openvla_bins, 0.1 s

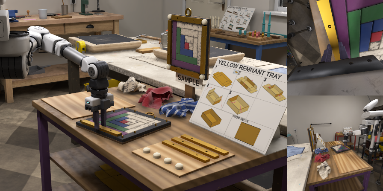R -172 119 1755, 0 96 28, 69 -21 69, 23. Base. Camera 642, 0 -96 -28

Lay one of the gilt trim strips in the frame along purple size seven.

128 128 128 128 128 128 77 128 128 128
